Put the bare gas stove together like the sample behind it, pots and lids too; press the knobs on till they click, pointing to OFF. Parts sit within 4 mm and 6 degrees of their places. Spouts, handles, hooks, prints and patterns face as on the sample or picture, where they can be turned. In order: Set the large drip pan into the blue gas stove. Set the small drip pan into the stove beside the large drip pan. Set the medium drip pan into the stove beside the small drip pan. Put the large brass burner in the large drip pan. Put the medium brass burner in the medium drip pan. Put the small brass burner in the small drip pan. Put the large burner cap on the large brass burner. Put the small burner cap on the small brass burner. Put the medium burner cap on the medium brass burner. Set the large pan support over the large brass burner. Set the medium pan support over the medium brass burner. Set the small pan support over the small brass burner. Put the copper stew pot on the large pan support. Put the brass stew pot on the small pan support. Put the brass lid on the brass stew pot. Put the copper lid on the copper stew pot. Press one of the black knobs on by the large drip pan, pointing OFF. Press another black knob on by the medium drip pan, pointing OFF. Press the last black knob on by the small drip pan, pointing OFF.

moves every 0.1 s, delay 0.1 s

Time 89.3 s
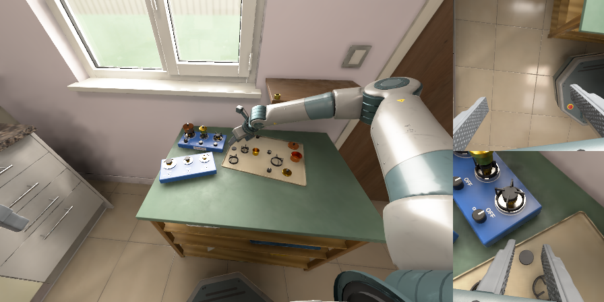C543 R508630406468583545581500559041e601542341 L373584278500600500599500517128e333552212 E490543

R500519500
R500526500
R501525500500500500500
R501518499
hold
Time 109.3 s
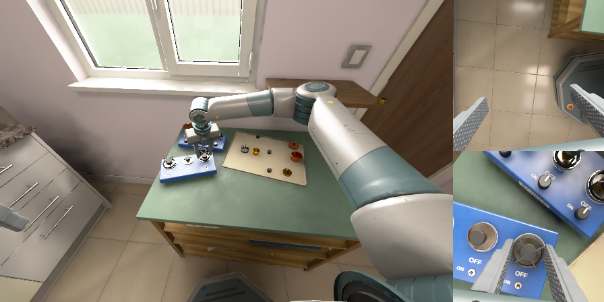C543 R472629378492598521593500537048e561549351 L373584278500600500599500517128e333551212 E490543

R501503499
hold
hold
hold
R501499499500500500519
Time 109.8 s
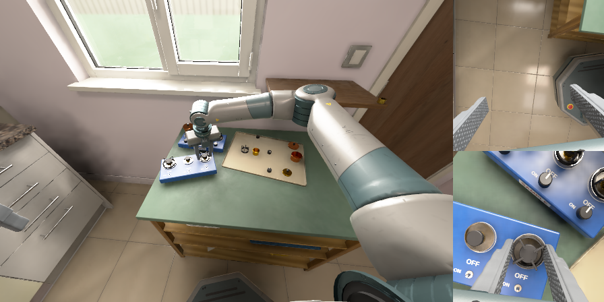C543 R472630378492597521593500537048e561549351 L373584278500600500599500517128e333551212 E490543

hold
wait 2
R501498499
R501489499
R503479498
R509465492
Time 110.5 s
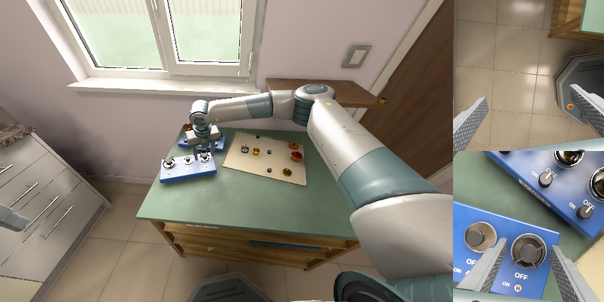C543 R472629378492598521593500537067e561548351 L373584278500600500599500517128e333551212 E490543

R518458484501500501500
R531461474502501501500
R543470470503502501500e544476493
R553483480504504501500
R559494497506505502500
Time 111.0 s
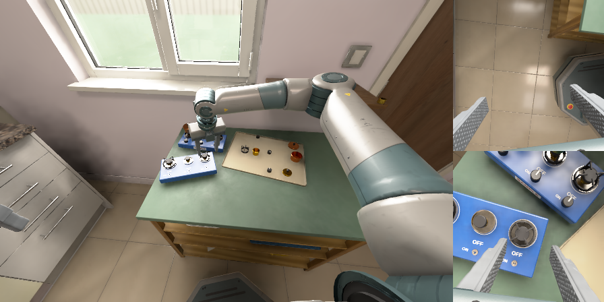C543 R481615371491597523593500535067e574539349 L373584278500600500599500517128e333551212 E490543

R559503517506505502500
R556508534507506502500
R553510544507506502500
R551511548508506502500e539513488
R550512550508506502500e538512487
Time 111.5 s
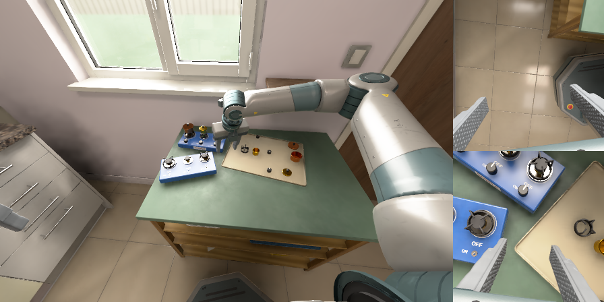C543 R502617380490594532596500528067e594542344 L373584278500600500599500517128e333551212 E490543

R549513549508505502500e532512488
R547517548508505502500e530515488
R543522544507505502500e524517490
R532527532
R521528519504502500500
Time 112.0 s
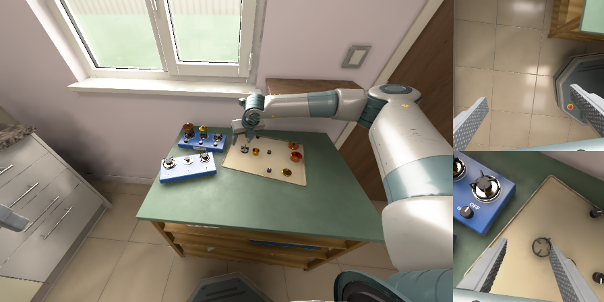C543 R520624399490590542598501522067e605548340 L373584278500600500599500517128e333552212 E490543

R510521508502501500500
hold
hold
hold
hold
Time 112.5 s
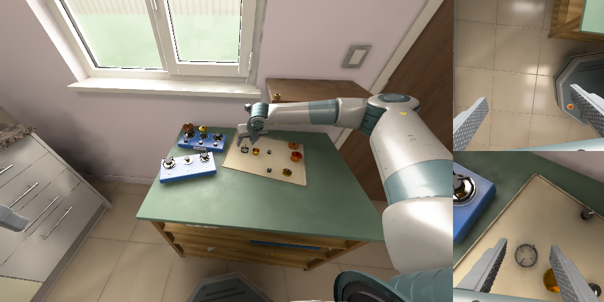C543 R523630403491589544598500520067e606551339 L373584278500600500599500517128e333552212 E490543

R500507499500500500483
R500515499
R500521499
R500521499
R500515499
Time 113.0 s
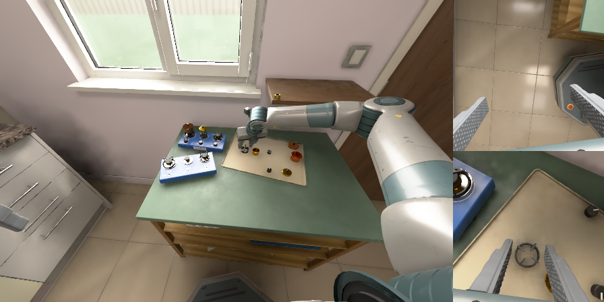C543 R523636403491589544598500520050e605554340 L373584278500600500599500517128e333552212 E490543

hold
hold
hold
hold
R501499500500500500460
R501499500500500500460
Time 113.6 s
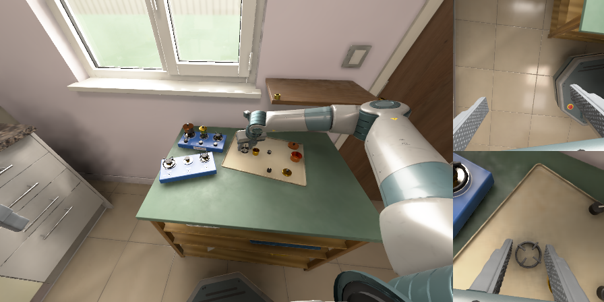C543 R523638403491589544598500520049e605556340 L373584278500600500599500517128e333552212 E490543

R501499499500500500460
R501499499501500500490
R501493499501500500490
R501482499500500500490
R500465499
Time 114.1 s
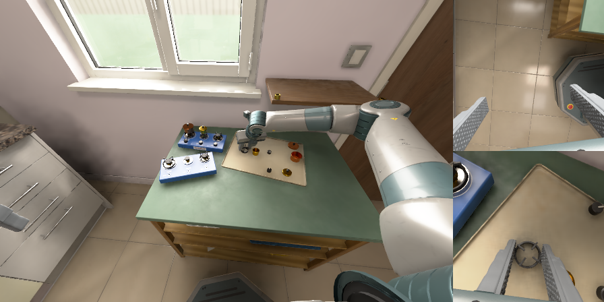C543 R523637403491589544598500520040e605555340 L373584278500600500599500517128e333552212 E490543

R496448498e499470500
R488439494500501500500e494465502
R476437489500502500500e483463506
R462443483500504500500
R449452479500505500500
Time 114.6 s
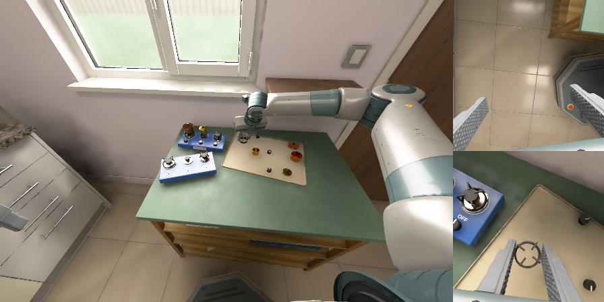C543 R517616400492589544598500519040e602543341 L373583278500600500599500517128e333551212 E490543

R441461476500506500500
R438467474500506500500e440479517
R436469474500506500500e437479515
R436471473500506500500e435479512
R436471473500506500500e432480509
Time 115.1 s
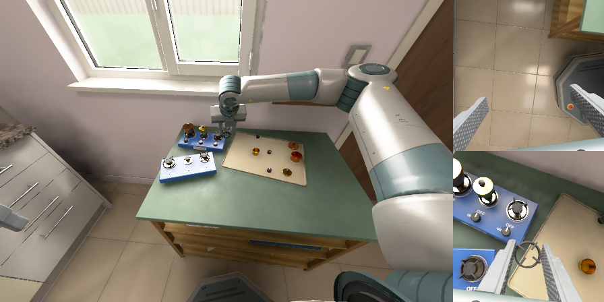C543 R493602391495589545599500511040e580534347 L373584278500600500599500517128e333551212 E490543

R435472473500506501500e431479505
R435471473500506501500e430481502
R435471473500506501500e429481498
R436478473501506500500
R437490473501506500500
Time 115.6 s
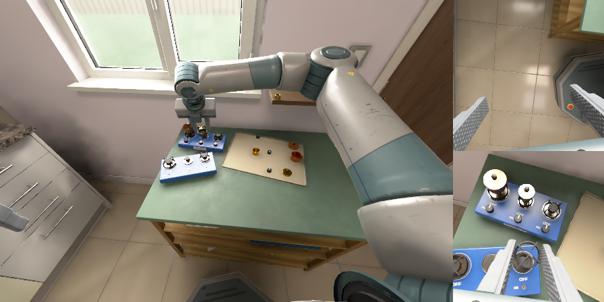C543 R468592381499589545600500502040e554526348 L373584278500600500599500517128e333551212 E490543

R446513477501505500500
R462538483
R479558490500502501500
R491568496
R498566498
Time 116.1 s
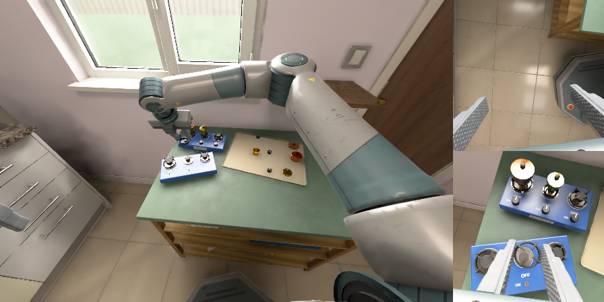C543 R453605375502589545600500497040e537534347 L373584278500600500599500517128e334551212 E490543

R500556498
R501540498
hold
R501510499
hold
